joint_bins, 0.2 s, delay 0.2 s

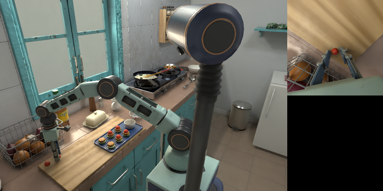R joints -16 56 13 62 -12 63 -24, 623 246 35, 0 0 -100, -80 60 0, 39. Torso joints 318. Base. Camera -209 618 750, 52 -74 -42, -82 -58 0

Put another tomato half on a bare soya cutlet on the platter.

128 128 128 128 128 128 128 49 128 128 128 128
